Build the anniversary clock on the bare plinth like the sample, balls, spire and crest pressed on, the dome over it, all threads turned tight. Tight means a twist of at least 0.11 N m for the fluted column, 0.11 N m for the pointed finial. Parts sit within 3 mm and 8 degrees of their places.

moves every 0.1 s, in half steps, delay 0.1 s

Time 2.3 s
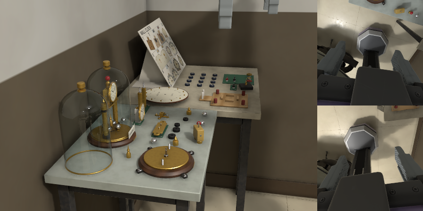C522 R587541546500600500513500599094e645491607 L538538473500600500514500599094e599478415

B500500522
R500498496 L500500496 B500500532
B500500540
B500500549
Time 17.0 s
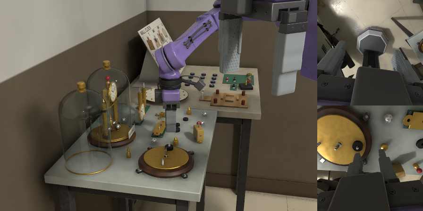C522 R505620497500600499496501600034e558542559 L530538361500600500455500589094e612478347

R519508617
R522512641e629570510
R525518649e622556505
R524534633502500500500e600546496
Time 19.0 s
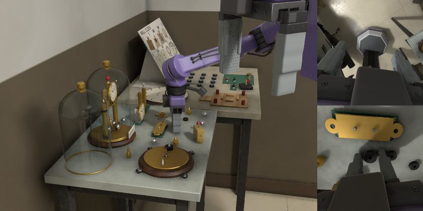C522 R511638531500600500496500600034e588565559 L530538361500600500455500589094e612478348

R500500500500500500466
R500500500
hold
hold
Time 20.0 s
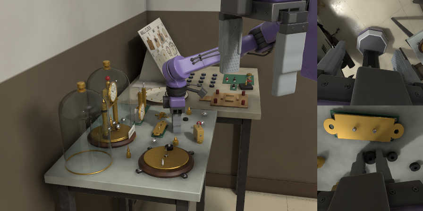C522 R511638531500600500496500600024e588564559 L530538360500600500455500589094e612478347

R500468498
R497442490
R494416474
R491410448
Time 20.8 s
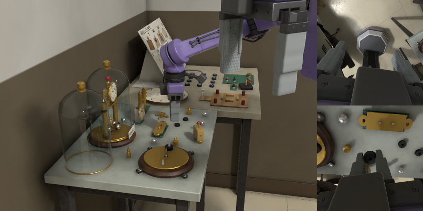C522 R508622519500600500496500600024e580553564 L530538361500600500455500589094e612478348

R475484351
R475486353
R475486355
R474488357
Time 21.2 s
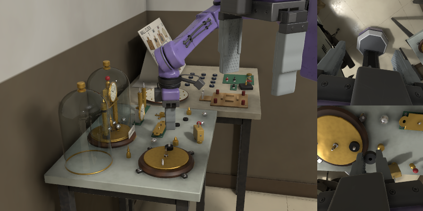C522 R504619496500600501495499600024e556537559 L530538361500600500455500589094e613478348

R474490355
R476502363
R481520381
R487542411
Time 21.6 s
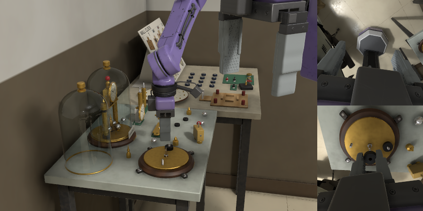C522 R500618475500600501496499600024e534516538 L530538360500600500455500589094e612478348

R491556444e460518434
R494554472
R497538490
hold
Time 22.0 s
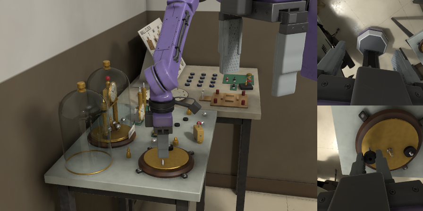C522 R499626466500600501496499600024e526516525 L530538360500600500455500589094e612478348

hold
hold
hold
hold
R498504500
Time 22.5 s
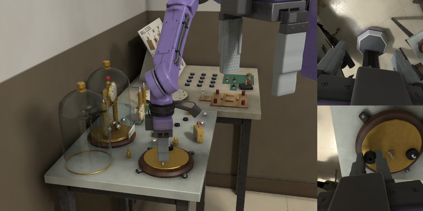C522 R499627466500600500496500600024e525517524 L530538360500600500455500589094e612478347

R498508500
R498512498
R500514498
hold
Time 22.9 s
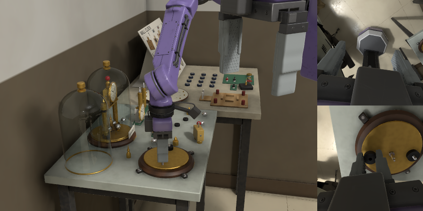C522 R499629466500600500496500600024e525518523 L530538361500600500455500589094e612478347

R500506500
hold
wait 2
R500510500
R500518500
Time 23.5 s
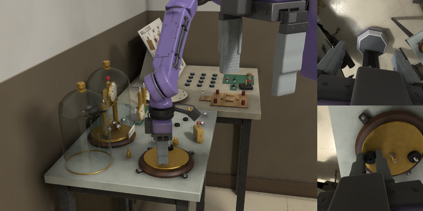C522 R499630466500600500496500600024e525518523 L530538361500600500455500589094e612478347

R500522500
R500520500500500500510
hold
hold
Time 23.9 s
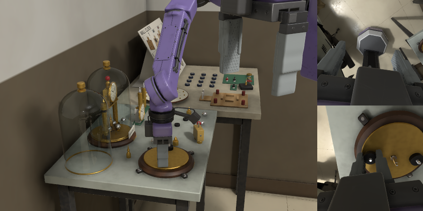C522 R499632466500600500496500600024e524519521 L530538360500600500455500589094e612478347

hold
hold
hold
R500478500
R500454502
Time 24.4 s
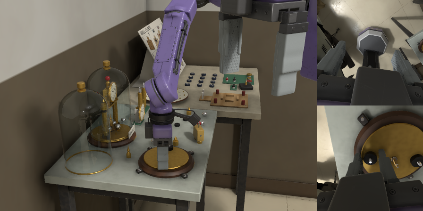C522 R499633466500600500496500600034e524520521 L530538360500600500455500589094e612478347

R499430512500504500500e522474541
R500422530500510500485
R500436562500514500500
R499456592500516500500
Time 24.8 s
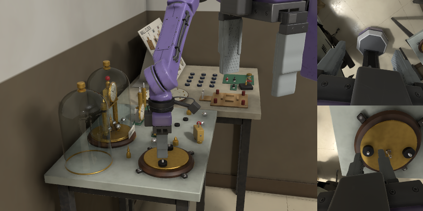C522 R499624468500600500498500600019e526516526 L530538360500600500455500589094e612478347

R499478618500518500500e573520612
R500492634500518500500e589548623
R500498642502518500500e606578626
R500502642502516498500e625624621
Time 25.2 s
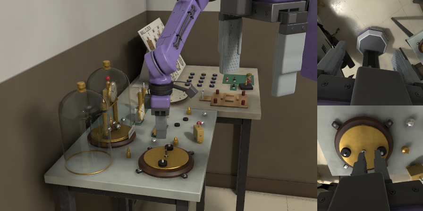C522 R498619486499600499507501600019e537517542 L530538360500600500455500589094e612478347

R500504640502516498500e640658602
R500508642500516498500e645668574
R501508646502518500500
R501508654502520500500
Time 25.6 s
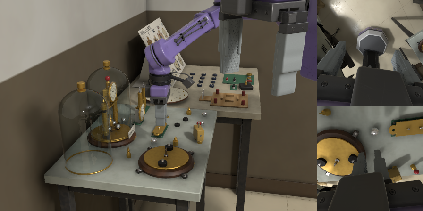C522 R498619506500600498516502599019e557538559 L530538361500600500455500589094e612478347

R503506656504520500500
R501504658504520500500e583550509
R501502656504518500500e566538504
R499502656504518500500e552530501
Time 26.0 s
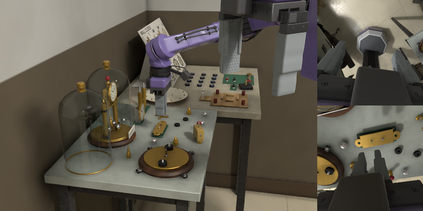C522 R498620529500600499525501597019e573552562 L530538360500600500455500589094e612478347

R501504654502518498500e540522500
R501508648502518498500e526516498
R499522628502518500500
R500540604502518500500
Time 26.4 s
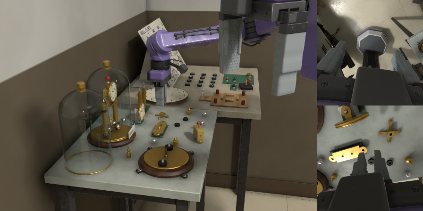C522 R498621552500600499534501594019e580556562 L530538361500600500455500589094e612478347

R500554570502514500500
R500560542502512500500e494514492
R499546520
hold
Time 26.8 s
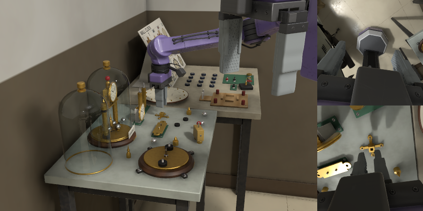C522 R498629562500600500541500591019e580558562 L530538361500600500455500589094e612478347

hold
hold
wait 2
R502512500
R502526500
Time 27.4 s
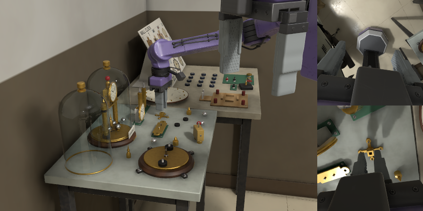C522 R498631563500600500542500591019e580559561 L530538361500600500455500589094e612478347

R502536500
R500536500
R502526502
hold
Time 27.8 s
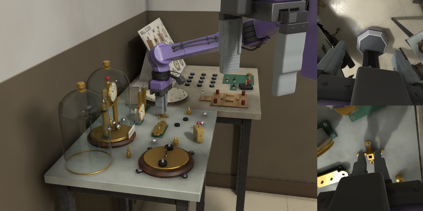C522 R498635563500600500542500591019e579560561 L530538361500600500455500589094e612478347

hold
R500500500500500500481
hold
hold
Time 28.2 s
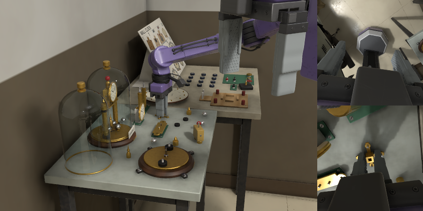C522 R498637563500600500542500591019e579560561 L530538361500600500455500589094e612478347

hold
hold
hold
R500478498e506500502
R502454496e508492506
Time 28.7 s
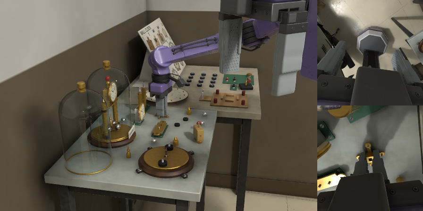C522 R498637563500600500542500591014e579560561 L530538361500600500455500589094e612478347

R501426482502496496500e507482510
R504410464504494494500e501472512
R504414432504492492500e491466513
R504428402503490490500e481466509
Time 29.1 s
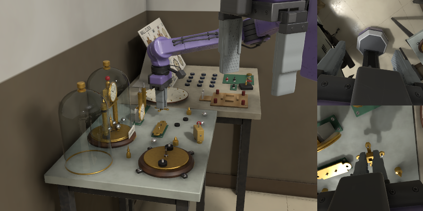C522 R498627560502600501541498591014e580558562 L530538361500600500455500589094e612478348

R507452375503490490500e466464506
R506468361503490490500e452462503
R507480353503490490500e440456500
R507486351503492490500
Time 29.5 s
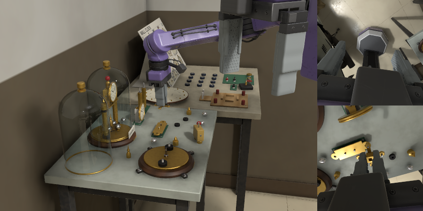C522 R499619543506600504536494593014e577553563 L530538361500600500455500589094e612478347

R507486349502492492500
R507486349502492492500
R507486351502490492500
R507486353504490492500
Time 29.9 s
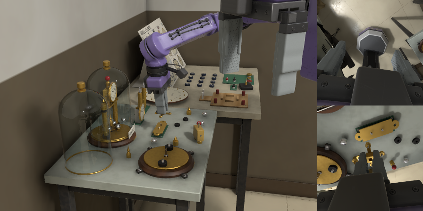C522 R499617523510599506532491594014e564544562 L530538361500600500455500589094e612478348

R505486353504492492500
R505486353504492492500
R506488355504492492500
R508494359504492492500
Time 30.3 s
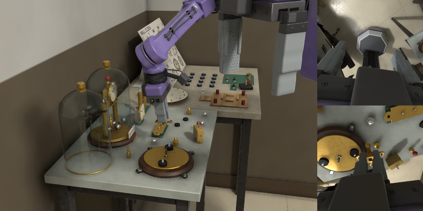C522 R500615498514599509526487596014e545526552 L530538361500600500455500589094e612478348

R507514379502492492500
R506534403502492492500
R504552438
R502556466500496496500
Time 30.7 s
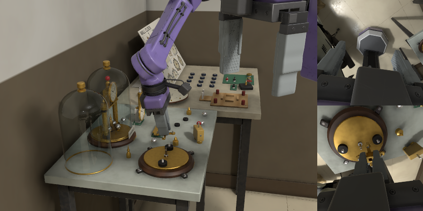C522 R501617480518598512521484596014e531516534 L530538360500600500455500589094e613478348

R501544486
R500526496500498500500
Re496510496
hold
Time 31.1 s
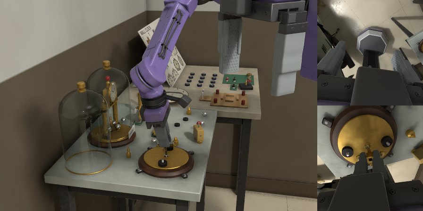C522 R501623478519597512520484597014e527518527 L530538361500600500455500589094e612478348

hold
hold
hold
R498502500
R498504500
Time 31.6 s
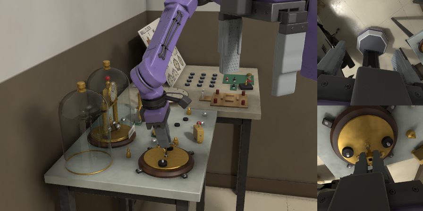C522 R501623478519597512520484597014e527519527 L530538361500600500455500589094e612478347

R498506500
R500508500
R498510498
R498510498
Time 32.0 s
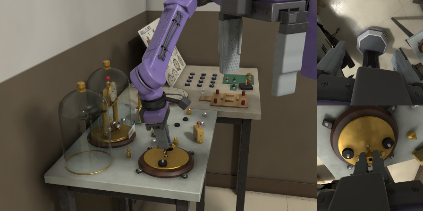C522 R501624477519597512520484597014e526519526 L530538360500600500455500589094e612478347

R498508498
R498508498
R498508498
R498508500498502502500
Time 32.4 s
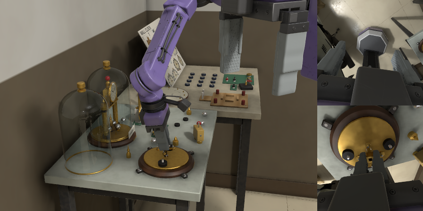C522 R501626477520597513520484597014e526519526 L530538361500600500455500589094e612478347

R498508500493502512500
R500508502487500523500
R500508502482500531500
R500506502478500533500
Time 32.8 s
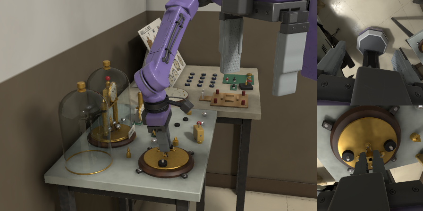C522 R501627478513599509521488597014e527520528 L530538360500600500455500589094e612478347

R500504500e531512554
R500502500489500515500e520510533
hold
hold
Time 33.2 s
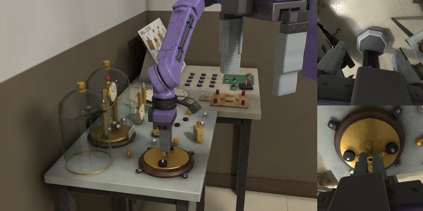C522 R501627478501600501522499598014e531521536 L530538361500600500455500589094e612478347

hold
hold
R500508500
R500514500
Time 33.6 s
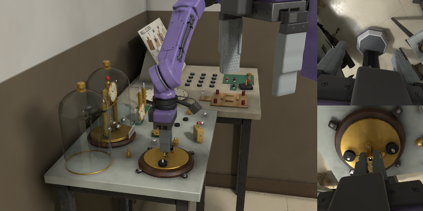C522 R501628478500600500522500598014e532521536 L530538360500600500455500589094e612478348

R500518500
R500514500500500500510
R500508500500500500505
R500504500
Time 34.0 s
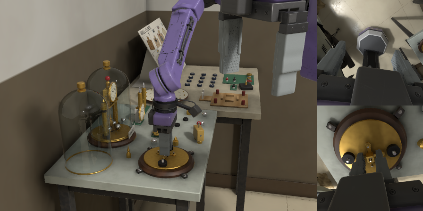C522 R501630478500600500522500598023e531521535 L530538360500600500455500589094e612478348

hold
hold
hold
R500476500
R500454502
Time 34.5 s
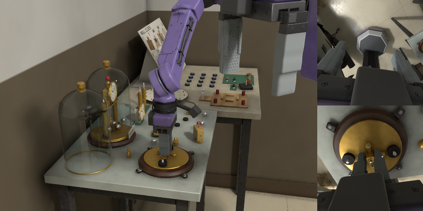C522 R501630478500600500522500598019e531521535 L530538360500600500455500589094e612478348

R495438514e530492540
R490440535500500500514
R482458567
R472478598
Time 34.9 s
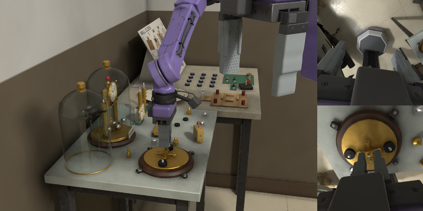C522 R501623479500600500522500598024e534520540 L530538360500600500455500589094e612478348

R463494620
R460504631
R463522620
R472540600
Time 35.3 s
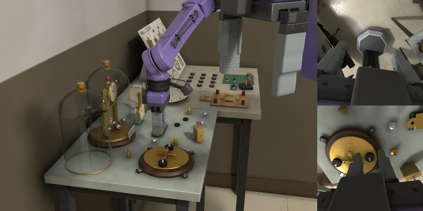C522 R496620495500600500522500598033e545526551 L530538361500600500455500589094e612478348

R482556567
R488562539
R495548518
hold
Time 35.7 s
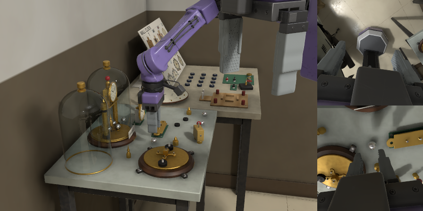C522 R492627508500600500522500598033e548530554 L530538361500600500455500589094e612478348

hold
R500502500
hold
hold
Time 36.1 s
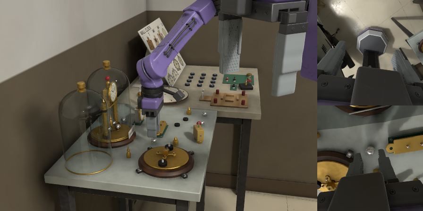C522 R492630509500600500522500598033e546529552 L530538360500600500455500589094e613478348

R500516500
R500532500
R500542502
R500542500
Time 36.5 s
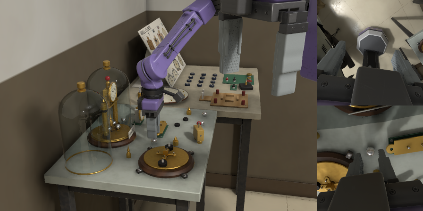C522 R492631509500600500522500598033e545528551 L530538361500600500455500589094e612478348

R500530500
hold
hold
R500500500500500500467
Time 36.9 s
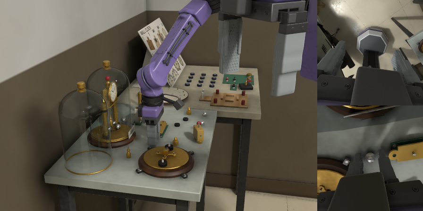C522 R492638509500600500522499598033e541527548 L530538360500600500455500589094e612478348

R500500500
hold
hold
hold
hold
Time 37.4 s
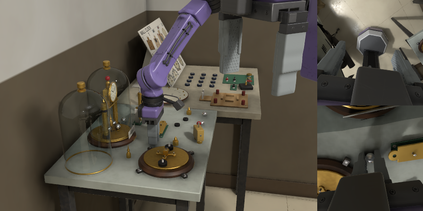C522 R492638509500600501522499598018e541527548 L530538360500600500455500589094e612478348

R500478498e517508517
R502454496e534512530
R503424482
R506406464
R510408431
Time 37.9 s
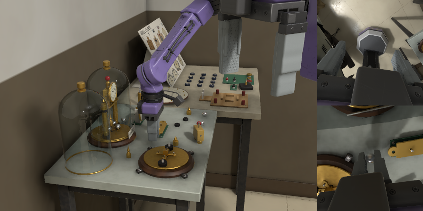C522 R492634508500600500522500598018e545528551 L530538360500600500455500589094e612478347

R514422401
R515446379
R517468373
R515498387
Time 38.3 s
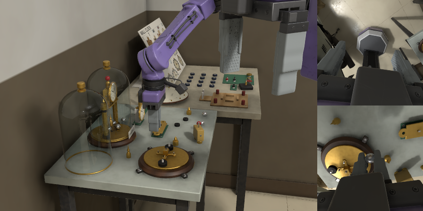C522 R493620496500600501522499598018e543525550 L530538361500600500455500589094e612478347

R515526409
R511546441
R506554468e465512454
R503544486
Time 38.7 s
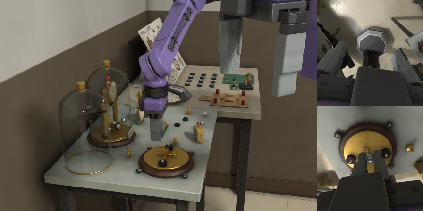C522 R495621481500600501522499598018e533518538 L530538360500600500455500589094e612478347

hold
hold
hold
hold
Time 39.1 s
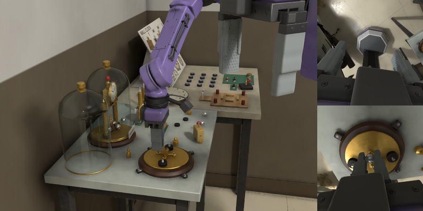C522 R496627479500600500522499598018e531520535 L530538361500600500455500589094e612478347

hold
R500506502
R500512504
R500516502
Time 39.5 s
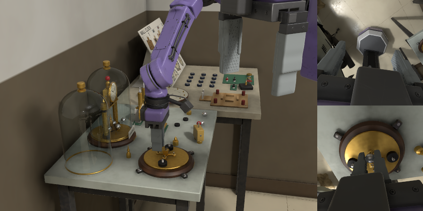C522 R496627479500600500522500598018e531520535 L530538361500600500455500589094e612478347

R500516502
hold
R500506500
hold
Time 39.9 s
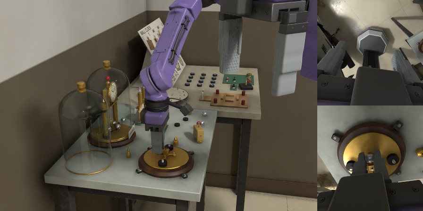C522 R496630479500600500522500598018e530521534 L530538360500600500455500589094e612478347

R500502500
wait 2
R500502500500500500510
R500502500500500500507
hold
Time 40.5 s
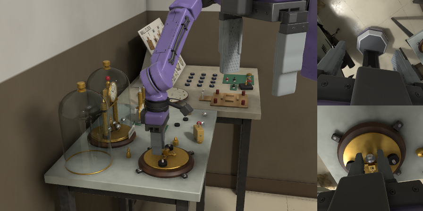C522 R496630479500600500522500598026e530521534 L530538360500600500455500589094e612478347

hold
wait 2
R500478500
R502456502
R507432512
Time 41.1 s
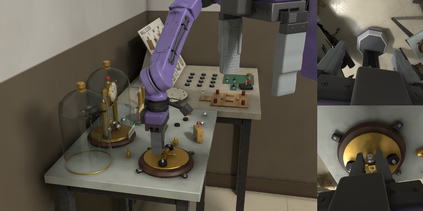C522 R496629479500600500522500598025e530521534 L530538360500600500455500589094e612478347

R517424525500500500508
R531438552e571518590
R549460579
R562484599
